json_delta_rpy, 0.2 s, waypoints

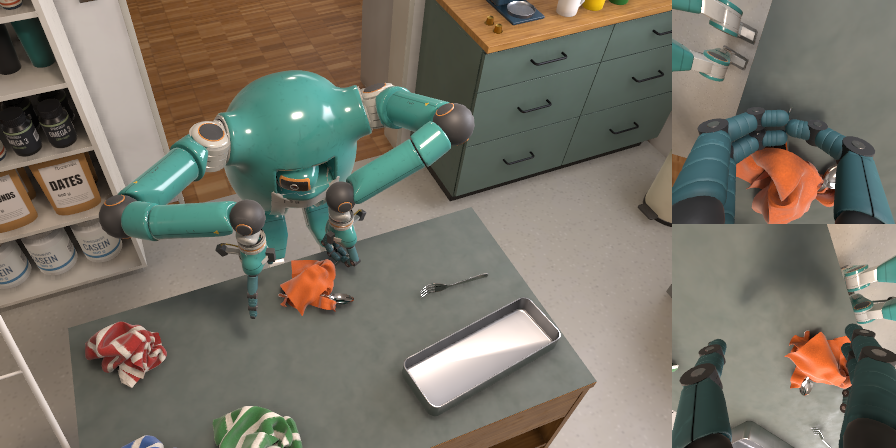R 463 -205 975, -1 0 -100, -91 41 1, 126, tips 0 -75 146, 12 74 147, -12 74 146. L 381 22 875, 0 0 -100, 91 42 0, 0, tips 0 10 130, 12 -4 128, -12 -4 129. Base. Camera 1274 -280 2101, -62 20 -76, 32 95 -1

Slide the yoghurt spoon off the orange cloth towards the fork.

{"right": {"position": {"x": -0.4, "y": 1.4, "z": 0.0}, "grip": 0.89, "thumb": {"thumb_x": 0.0, "thumb_y": 12.0, "thumb_z": 0.0}, "index": {"index_x": 0.0, "index_y": -12.0, "index_z": 0.0}, "middle": {"middle_x": 0.0, "middle_y": -12.0, "middle_z": 0.0}}, "left": {"position": {"x": 0.6, "y": 3.1, "z": 1.0}, "rotation": {"roll": 0.0, "pitch": 0.0, "yaw": -0.5}, "thumb": {"thumb_x": 0.0, "thumb_y": -8.0, "thumb_z": -4.1}, "index": {"index_x": 0.0, "index_y": 4.8, "index_z": -2.0}, "middle": {"middle_x": 0.0, "middle_y": 5.0, "middle_z": -2.0}}, "base": {"forward": 0.0, "left": -0.1, "turn_left": 0.0}}
